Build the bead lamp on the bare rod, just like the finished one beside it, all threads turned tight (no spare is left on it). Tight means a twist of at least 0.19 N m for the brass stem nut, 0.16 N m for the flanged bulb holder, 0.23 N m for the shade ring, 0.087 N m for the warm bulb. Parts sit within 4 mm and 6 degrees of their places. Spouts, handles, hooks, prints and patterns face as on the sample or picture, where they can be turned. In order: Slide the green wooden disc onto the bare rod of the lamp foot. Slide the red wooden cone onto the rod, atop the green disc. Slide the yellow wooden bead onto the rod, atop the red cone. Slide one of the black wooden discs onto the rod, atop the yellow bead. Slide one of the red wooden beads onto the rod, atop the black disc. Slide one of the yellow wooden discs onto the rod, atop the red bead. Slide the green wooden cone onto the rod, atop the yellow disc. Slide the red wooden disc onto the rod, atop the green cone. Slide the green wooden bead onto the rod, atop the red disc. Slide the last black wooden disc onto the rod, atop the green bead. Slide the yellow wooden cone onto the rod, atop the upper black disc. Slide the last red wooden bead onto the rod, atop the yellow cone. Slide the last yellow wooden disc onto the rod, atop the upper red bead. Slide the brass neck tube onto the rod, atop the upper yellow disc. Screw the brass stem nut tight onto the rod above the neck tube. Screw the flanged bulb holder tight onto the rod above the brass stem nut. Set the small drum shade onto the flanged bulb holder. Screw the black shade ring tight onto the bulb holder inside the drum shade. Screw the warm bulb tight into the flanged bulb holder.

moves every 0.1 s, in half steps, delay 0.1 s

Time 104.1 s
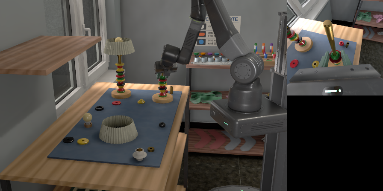C520 R520642706487571570598500518043e559516653

hold
hold
R506492479
R507488459500500500523
R494488442500498500500
R475494433500496500500
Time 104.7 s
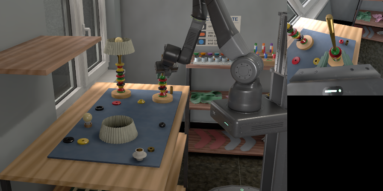C520 R519640696486571569598500519044e559514647

R452500423500494500500
R437506416500494500500
R429508417500494500500
R427510417500492500500
R427510419500492500500
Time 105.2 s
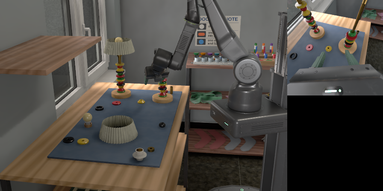C520 R503641676482571569597500525066e549517630

R426510421500492500500
R424512422500492500500
R424512424500490500500
R422512424498490500500
R422512424498490500500
